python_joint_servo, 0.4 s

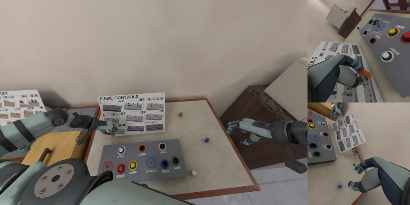R joints 149 80 63 133 67 -24 -75, 368 -243 1132, 0 0 -100, 64 77 0, 33, tips 12 16 104, 20 62 105, 5 62 105, -8 34 55. L joints 68 106 97 131 43 -14 -119, 305 332 947, 0 1 -100, -56 83 1, 16, tips 13 -24 104, 20 -52 106, 6 -53 105, -8 -36 47. Torso joints 790. Base. Head 16 49. Camera 127 22 1520, 63 18 -76, 28 -96 0
right.servo_j([2.596, 1.390, 1.100, 2.316, 1.168, -0.419, -1.313])
right.gripper.move(0.033)
right.move_thumb(0.012, 0.016, 0.104)
right.move_index(0.020, 0.062, 0.105)
right.move_middle(0.005, 0.062, 0.105)
right.move_ring(-0.008, 0.034, 0.055)
left.servo_j([1.179, 1.846, 1.692, 2.278, 0.752, -0.240, -2.079])
left.gripper.move(0.016)
left.move_thumb(0.013, -0.024, 0.104)
left.move_index(0.020, -0.052, 0.106)
left.move_middle(0.006, -0.053, 0.105)
left.move_ring(-0.008, -0.036, 0.047)
torso.move(0.790)
base.move(0.000, 0.000, 0.000)
head.move(0.280, 0.858)

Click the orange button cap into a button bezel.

left.servo_j([1.204, 1.594, 1.679, 2.419, 0.813, -0.099, -2.037])
left.gripper.move(0.001)
left.move_thumb(0.014, -0.043, 0.098)
left.move_index(0.018, -0.041, 0.102)
left.move_middle(0.005, -0.044, 0.101)
left.move_ring(-0.008, -0.035, 0.047)
base.move(0.000, 0.000, -0.001)
head.move(0.277, 0.858)
